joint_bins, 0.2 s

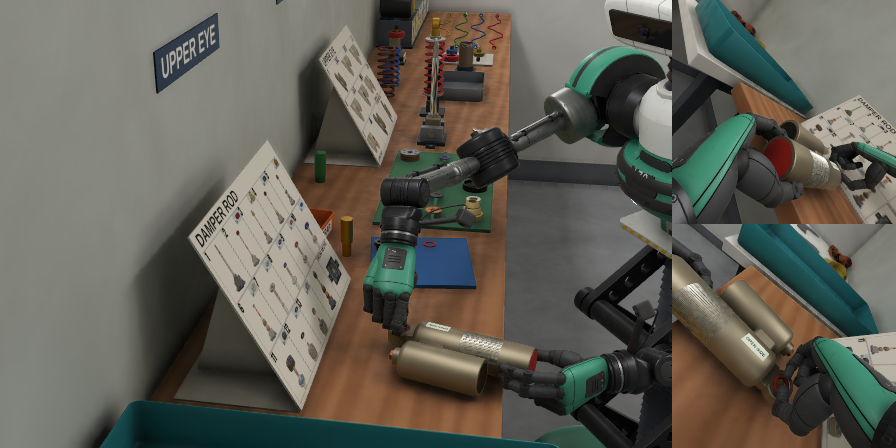R joints 81 0 -57 52 62 -64 -17, 652 100 35, 1 0 -100, 54 84 1, 2, tips 18 34 106, 18 59 107, 6 43 74, -10 40 66, -21 39 59. L joints -13 25 2 119 3 -4 109, 522 236 24, 70 -71 -4, -72 -70 0, 49, tips 16 -12 125, 24 -76 125, 8 -75 126, -10 -43 56, -22 -42 51. Torso joints 173. Base. Camera 1162 1251 767, -30 -86 -40, -94 33 0

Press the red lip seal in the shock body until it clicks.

127 127 128 125 128 130 126 3 128 128 128 128 128 128 128 128 128 128 128 128 128 128 128 129 128 128 128 128 128 128 89 128 128 128 128 128 128 128 128 128 128 128 128 128 128 128 128 128 128 128
